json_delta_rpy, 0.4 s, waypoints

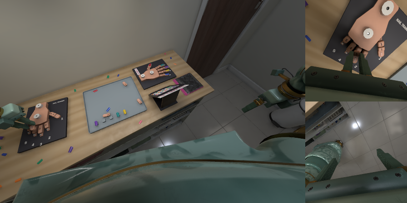R 236 -523 132, 0 0 -100, 0 -100 0, 110. L 393 530 76, 0 0 -100, 51 -86 0, 16. Base. Camera 134 -14 549, 48 -10 -87, -21 -98 0

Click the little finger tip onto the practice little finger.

{"right": {"position": {"x": 0.2, "y": -0.2, "z": -0.1}}, "left": {"position": {"x": -27.2, "y": 43.9, "z": -15.9}, "rotation": {"roll": 0.1, "pitch": 0.4, "yaw": -33.8}, "grip": 0.00}, "base": {"forward": -0.1, "left": 0.1, "turn_left": 0.0}}
